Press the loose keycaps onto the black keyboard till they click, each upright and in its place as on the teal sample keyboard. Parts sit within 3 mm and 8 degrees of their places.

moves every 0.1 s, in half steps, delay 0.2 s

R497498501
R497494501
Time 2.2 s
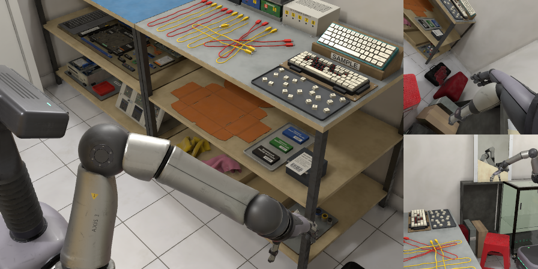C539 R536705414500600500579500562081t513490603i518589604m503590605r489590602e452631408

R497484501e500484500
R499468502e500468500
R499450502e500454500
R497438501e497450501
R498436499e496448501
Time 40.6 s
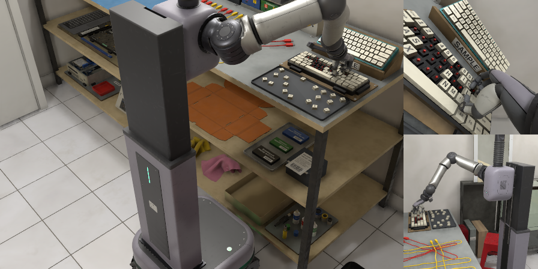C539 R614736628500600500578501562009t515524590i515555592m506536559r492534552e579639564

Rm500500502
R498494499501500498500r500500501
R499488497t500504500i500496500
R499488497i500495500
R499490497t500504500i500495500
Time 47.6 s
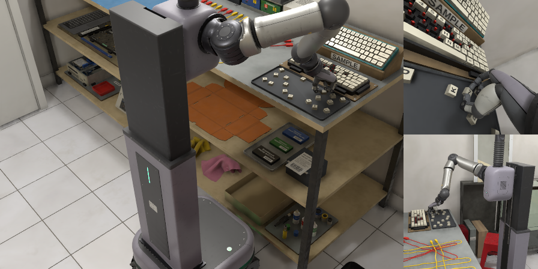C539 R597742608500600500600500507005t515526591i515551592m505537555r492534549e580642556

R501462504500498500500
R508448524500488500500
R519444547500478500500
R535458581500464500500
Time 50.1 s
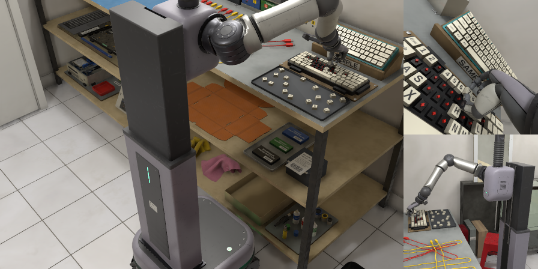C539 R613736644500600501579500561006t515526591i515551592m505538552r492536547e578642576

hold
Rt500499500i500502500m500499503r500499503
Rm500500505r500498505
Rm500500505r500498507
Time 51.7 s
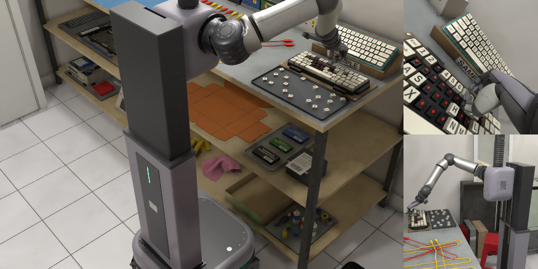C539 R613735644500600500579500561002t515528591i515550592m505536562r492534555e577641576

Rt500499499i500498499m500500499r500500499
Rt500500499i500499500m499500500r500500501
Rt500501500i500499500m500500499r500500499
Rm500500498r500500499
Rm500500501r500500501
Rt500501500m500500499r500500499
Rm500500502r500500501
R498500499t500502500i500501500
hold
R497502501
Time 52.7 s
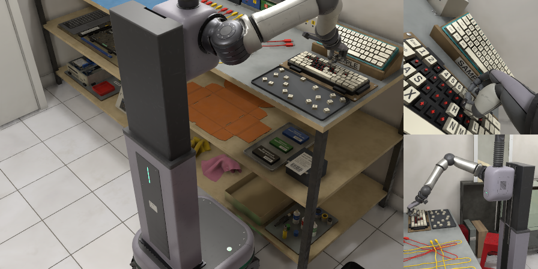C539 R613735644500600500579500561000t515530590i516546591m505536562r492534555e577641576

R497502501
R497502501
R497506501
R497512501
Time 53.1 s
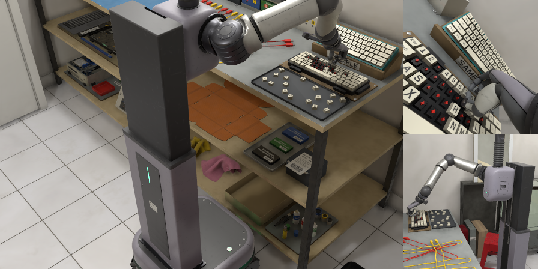C539 R613735644500600500579500561000t515531590i516547591m505536563r492534555e577641576

R498520499
R496524499t500500501
R496528499t500499501
R497532497t500500501i500500501m500500499r500500499
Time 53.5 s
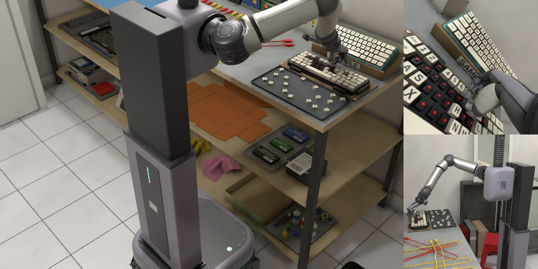C539 R613737644500600500579500561000t515532589i516547590m505536563r492534555e577642577

R497534497m500500498r500500498
hold
Rm500500498r500500498
hold
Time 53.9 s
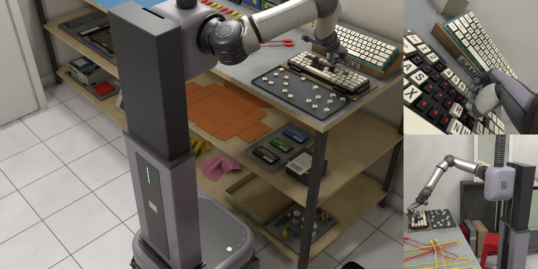C539 R613737644501600501579498561000t514532587i516547589m505537561r492534554e578644577

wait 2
R499514497t500499503m500500499
R499498497t500496503i499504503m500500501r500500501
R499484497t500492503i498508503m500500502r500500502
R496472494t500490503i498510503r500500503
R490466475500504500500t500492501m500500502
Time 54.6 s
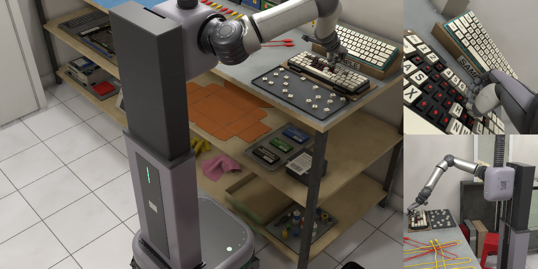C539 R613737644500600500579500561000t514532588i516547589m505536560r492534553e578643576

R480468448501508498500
R472480413500514500500
R464488387500518500500
R459496372500522500500
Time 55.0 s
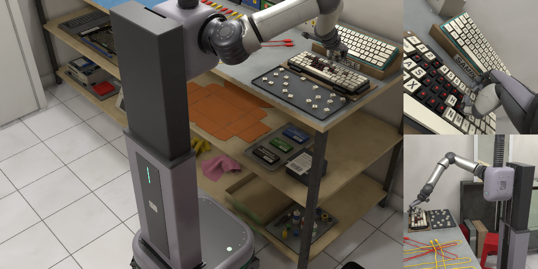C539 R611732638500600500581500559011t514523590i514556592m505536562r492534556e577639572

R454498369500522500500
R454498369498522499500
R455498367498522499500
R457498367498522499500
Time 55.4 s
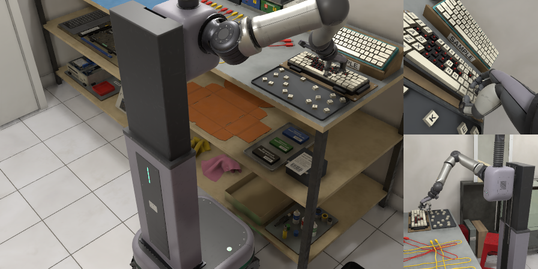C539 R605731616500600501588499548011t514523590i514556592m505536562r492534556e578637551

R458500370499522502500e447524370
R460502388499520502500e447500404
R465502409499516502500e456468452
R476504436497512501500e471458487
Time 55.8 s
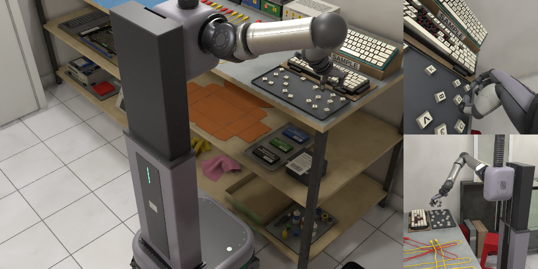C539 R598731592501600501593499535011t514523590i514556592m505536562r492534556e571640527

R487506459e484466503
R495506479498504499500e495480509
R499504491e502486511
hold
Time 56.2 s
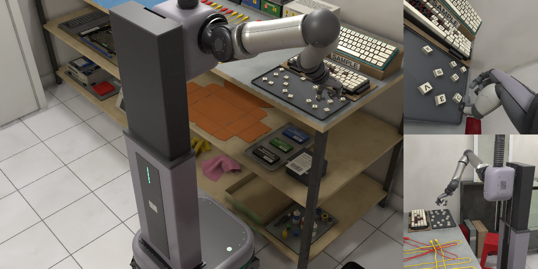C539 R594732581500600500596500529011t514523590i514556592m505536562r492534556e565636521

hold
hold
hold
hold
hold
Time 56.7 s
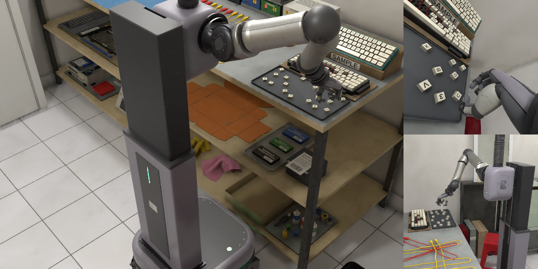C539 R594733580500600500596500529011t514523590i514556592m505536562r492534556e565634522

R499500502
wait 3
R499522502
R499542502500502500500
R500550500
R500542500
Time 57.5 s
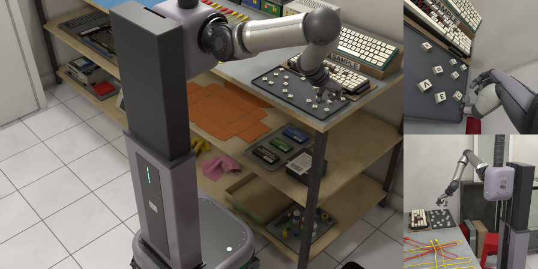C539 R594735581500600500596500529011t514523590i514556592m505536562r492534556e566635522

R499528502
R497516501t500504500i500496500
R499506502t500505500i501495500
R499502502i501495500
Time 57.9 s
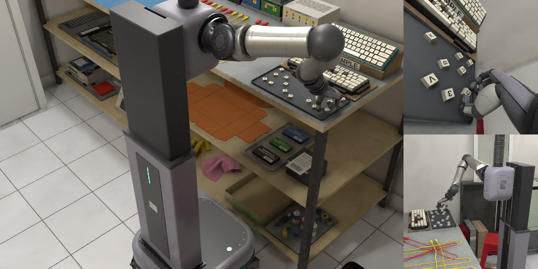C539 R594742580500600500596500528011t514523590i514556592m505536562r492534556e569645520

hold
Rt500497500i500499499
Rt500500499i500497498m500500499r500500499
Rt501503498i501495497m500500497r500500497
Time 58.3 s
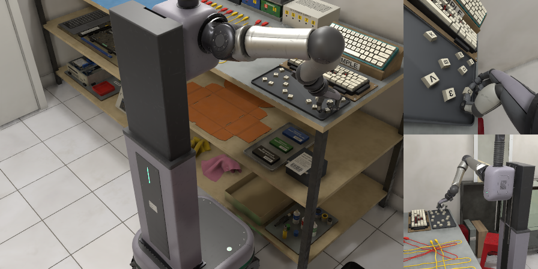C539 R594742580500600500596500528005t514526591i515552592m505536562r492534556e569646519

Rt501505498i501494498
Ri501495498m500500497
Rt500506498i501494498m500500497r500500498
Ri501493497r500500498
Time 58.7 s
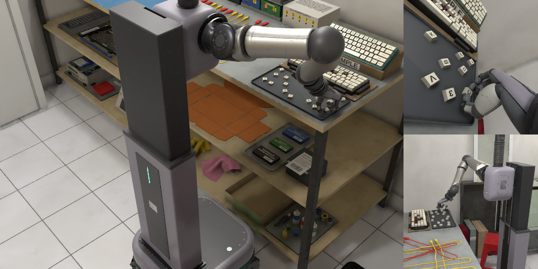C539 R594742580500600500596500528005t515525590i515550591m505536560r492534553e569646519

Rm500500497r500500498
Rr500500498
hold
Rm500500498r500500498
R497496501
R497490501
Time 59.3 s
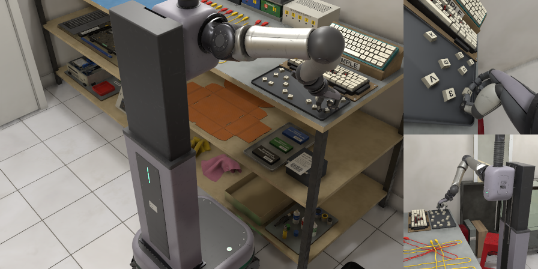C539 R594742581500600500596500528005t515525590i515550591m506537556r492534550e569646519

R499476502m500501498r500501498
R500462506499502502500
R499448525500514500500
R499444551498526499500e515476540
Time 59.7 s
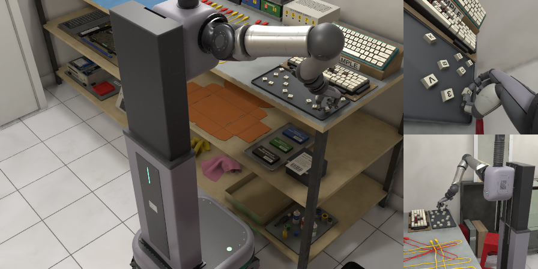C539 R594740581500600500596500528006t515525591i515550592m506537553r492534548e568644520

R501458573498540499500r500501500e539484580
R500480589497548501500e554484626
R498496606500554500500e554488658
R496500622500562500500
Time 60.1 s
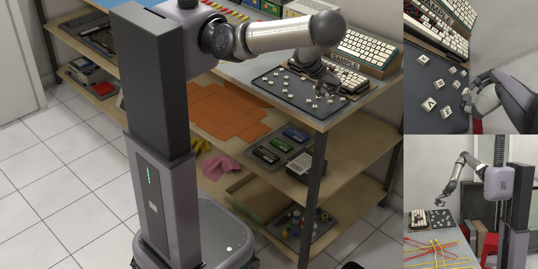C539 R594732589500600499599500511006t515525591i515550592m506538553r492535547e571639527

R497500633503568499500
R495498638503570499500
R495500638503570499500
R493500638502572501500e482546651
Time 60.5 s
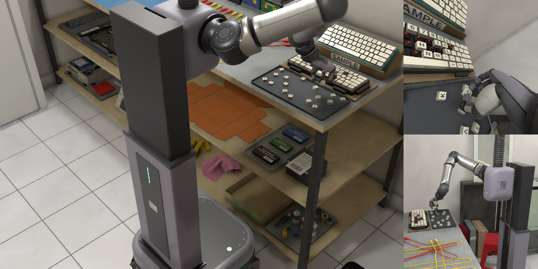C539 R595732610500600499596499472006t515525591i515550592m506538553r492536547e578638557

R493500631502568501500e472554637
R493498614502560501500e467554616
R495500590500548500500e465548590
R496502558500532500500e474538559
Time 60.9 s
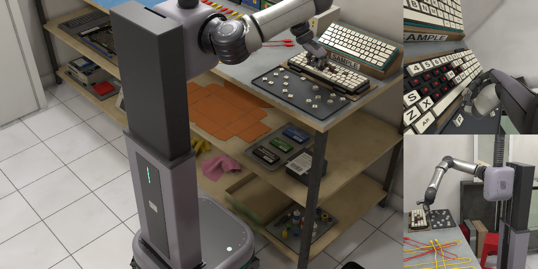C539 R594732634500600500576500435006t515525591i515550592m506538553r492536547e575645585

R499506532501518498500
R500504513503508499500
R501502504
hold
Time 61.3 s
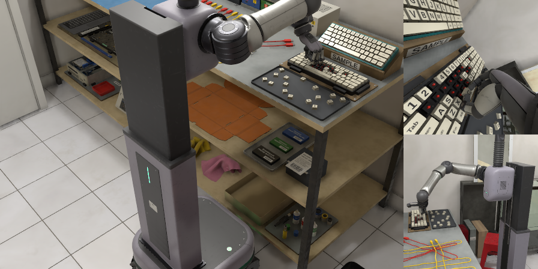C539 R593733644500600499562500421006t515525591i515550592m506538553r492536547e570652598

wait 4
R499498497
hold
hold
hold
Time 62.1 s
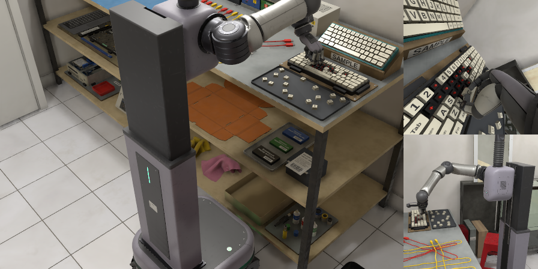C539 R593733644500600500561500421006t515525591i515550592m506538553r492536547e570653598

R496504499498502499500
R496512499498504499500
R496516499
R497514501
R497508501
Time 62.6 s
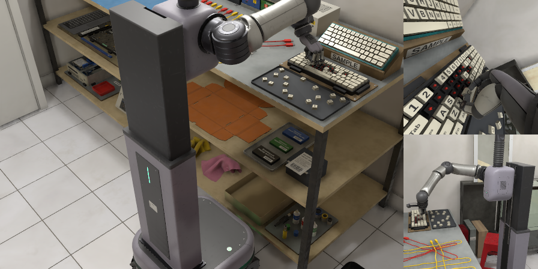C539 R593734644500600500561500420006t515525591i515550592m506538553r492536547e570653598

R498504499t500505498i501495498
Rt500502499i500498499
R498500499t500499500i500501500
Rt500497500i500502500
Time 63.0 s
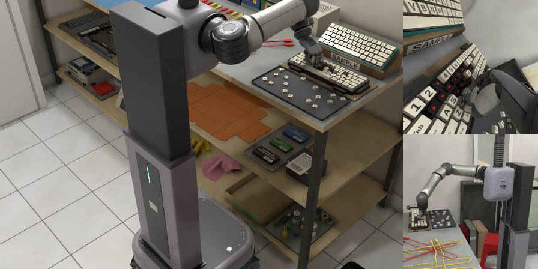C539 R593736644500600499560500420006t515525591i515550592m506538553r492536547e570655599

Ri500503500
Rt500497500
Rt500501500i499503500m500499504r500499503
Rt500501500m500500505r500499504
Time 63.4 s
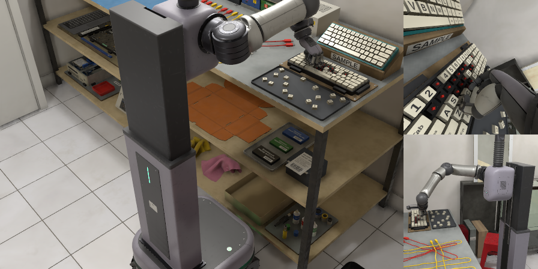C539 R593736644500600499560500420009t514523591i515552592m506538553r492536547e570655599

Rm500500506r500499505
Ri500501500m500500505r500499505
Rm500500504r500499504
Rm500500503
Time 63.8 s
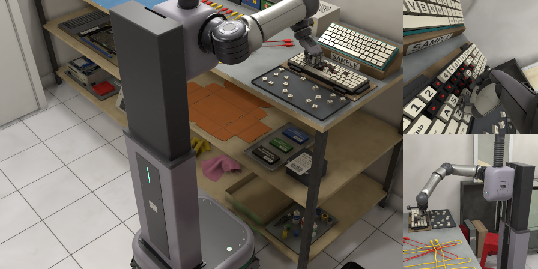C539 R593736644500600499560500420010t514524591i515554592m506537557r492535551e570655599

hold
R497492501r500500501
R496486501500502500500t500504500i500496500m500500501
R495486502t500505500i500495500
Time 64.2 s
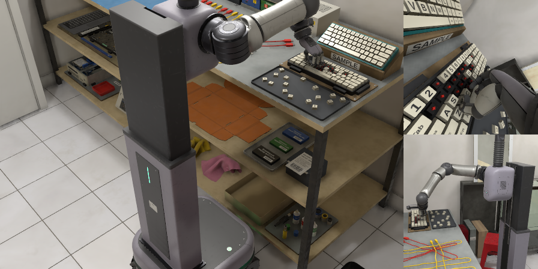C539 R593736644500600499560500420010t514524591i515555592m506537562r492534555e570655599

R496490501i501495500
Ri501495500
hold
Rt500501500
